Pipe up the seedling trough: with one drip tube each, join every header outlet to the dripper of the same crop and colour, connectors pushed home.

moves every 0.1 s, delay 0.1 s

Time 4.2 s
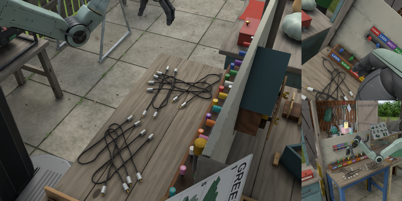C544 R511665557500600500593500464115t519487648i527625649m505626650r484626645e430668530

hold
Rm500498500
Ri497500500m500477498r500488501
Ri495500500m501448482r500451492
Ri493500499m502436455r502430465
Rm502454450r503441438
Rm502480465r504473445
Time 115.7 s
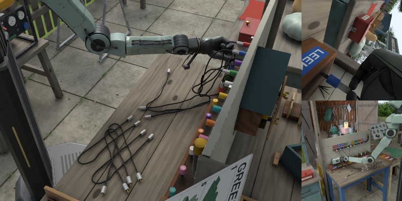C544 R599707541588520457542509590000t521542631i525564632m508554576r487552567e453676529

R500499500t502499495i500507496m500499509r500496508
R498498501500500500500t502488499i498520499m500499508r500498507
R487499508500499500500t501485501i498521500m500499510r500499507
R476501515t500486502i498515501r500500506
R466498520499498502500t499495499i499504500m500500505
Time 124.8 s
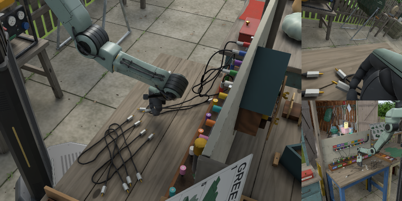C544 R510733488486599493483505598000t522544629i525563631m508554577r487551568e451661499

R511473506487517497500t503517491i504485490m500500501
R511472507486520497500i504484489r500499501
R510470509486524497500t503518490m500500502r500499502
R509469510487527496500i504483488m500500502
R509467510489530495500
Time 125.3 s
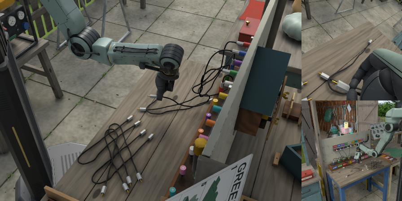C544 R516717491485595473522530593000t522545629i525563631m508553578r487550570e442667507

R510467510491532495500t503519489i504482487
R510469510493533495500
R511471509494534495500t503520489i504481487
R512473508496534495500t503521488i504481486
R514474508498534496500i504480486
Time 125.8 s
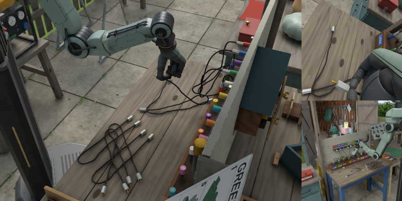C544 R521699496475593471574537556000t522545629i525563631m508553579r487550570e440669512

R516475507500535496500t504522487i505479485m500500499
R517477506501535495500
R518478505501534495500t504523486i505479484
R519480505502534495500i505478484r500500499
R519483503502534495500t504524485i505478483
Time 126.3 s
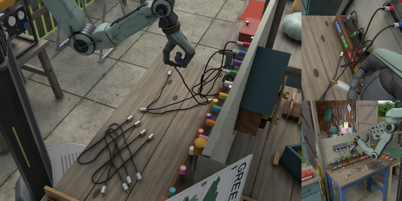C544 R530686500470595491595530497000t522545629i525563631m508553579r487550570e446666514

R519486502502534496500i505477483
R519488500503535496500t504525484i505477482m500500499
R519490499503535495500i505476482r500501499
R519491497501534495500i505476481
R519493497501534495500t505526483i506475481
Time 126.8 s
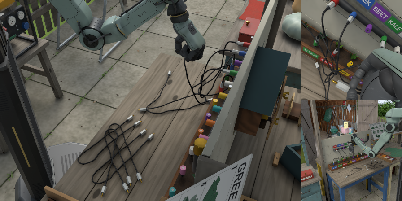C544 R541679501480597514575524439000t522545629i525563631m508553578r487551569e455661517

R520493497500534495500i506475480m500500499
R520494496499534495500t505527482
R520495496498535495500i506474479
R519497496496535494500t505528481
R519499496495534494500i506474478r500500499
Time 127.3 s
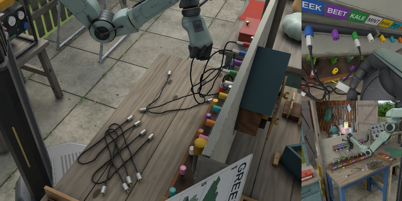C544 R553676499502598519523518404000t522545629i525563631m508553577r487551569e466654520

R518501496494533495500t505529480i506473478m500501499
R517503495493533495500
R516506494492531495500
R515506493492527495500i506473477
R514505493492521496500
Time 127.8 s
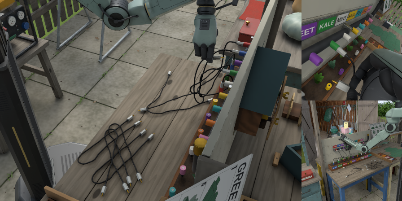C544 R563678495518598500464506407000t522546629i525563631m508554576r487551568e478641524

R513503493495513497500
R512501493
R507500495500501500500
Rt505526483i506475481m500500499r500501499
R500499500t504522486i505478484m500501497r499501498
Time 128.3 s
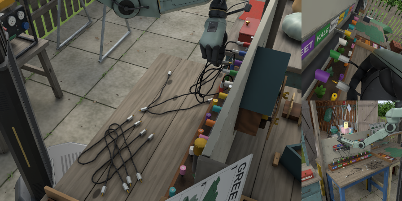C544 R569680492520598490449502414000t522546629i525563631m508554576r487551568e485633524

Rt503518489i504482487r499501497
Rt502515492i503485490r500501499
Rm500499501
R501499500
R503497500m500499502r500499501
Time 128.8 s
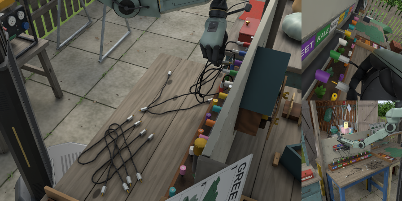C544 R569679492520598490449502414000t522545629i526563632m508555574r486553566e485633524

R503496501
R501497501
hold
hold
hold
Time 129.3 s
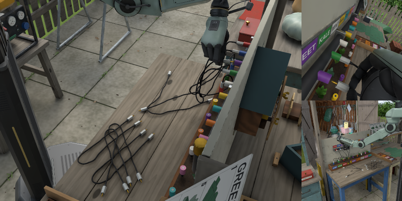C544 R570678492520598490449502414000t522545629i526563632m508554575r486552567e485632524

R500500499
R500500498
R502500498
R503499498
R503499498
R504499498
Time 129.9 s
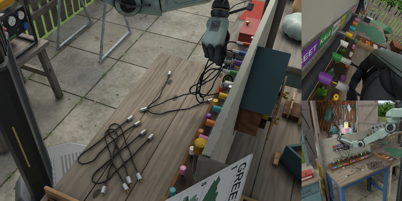C544 R571678491520598490449502414000t522545629i526563632m508554575r486552567e486630524

R504497499
R504495499t503517491i503484489r500500501
R504494499t504519488i504481486
R505494498t504522486i505479484
R507495497t505525484i506476482
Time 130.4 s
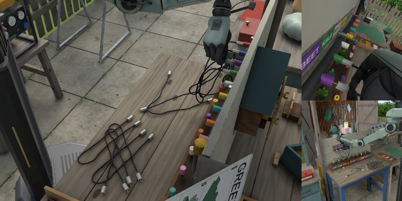C544 R572677491520598490449502414000t521545629i525563632m508554575r486552567e488628524

R507496497t505527481i506474479
R508496496t506530479i507472477
R509497495i507472476
R510497494
R511497494
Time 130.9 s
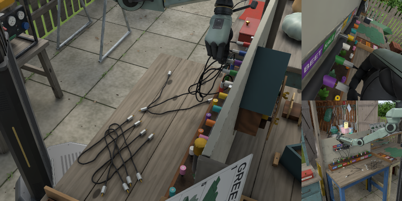C544 R573676491519598491449502414000t521546630i525563632m508554575r486552568e489625523

R511497494
hold
hold
R504499498500500500500t506526482i506475479m500500501r500500501
R501500500t504512492i503492490m500499506r500498505
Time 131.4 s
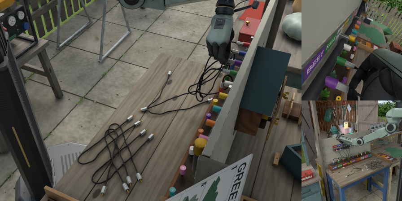C544 R574676490519598490449502414000t521546630i525563632m508554575r486552568e490624523

R499500501t502491498i499513497m500497510r500497508
R499499501t501483501i497520499m500499509r500499507
R500495501500500496500t500480502i494521500m499500508r500499507
R500493502500500492500t500488502i497511501r500499505
R499490503500499489500t500497499i499503500m500500503
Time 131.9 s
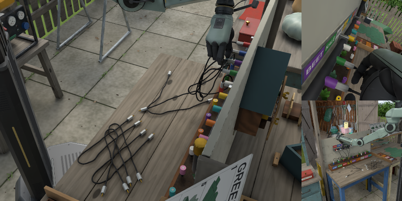C544 R574675491523597491449504414020t522529630i523584630m508552588r486549578e487630524

R498488503500499487500i500499501r500500501
R492490503500498486500
R487492503500497487500i500499500
R482496504500496488500
R476501504499494490500
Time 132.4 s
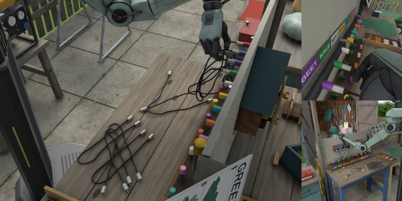C544 R571669493546588492455516412021t522528629i523584631m508552589r486548580e473647524

R471506506499492491500
R467510508498490492500
R463512508497489494500
R461513508496487496500
R459516509494484498500
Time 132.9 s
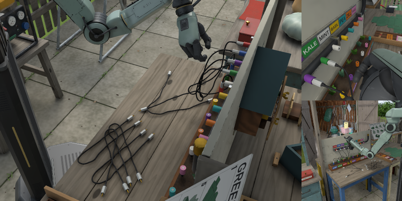C544 R554672497560580499475518405021t522528629i523584630m508552589r486548580e446667525

R458519509493483500500
R457527508491482503500
R456536507489480507500
R462547504488479512500
R471555500487480515500
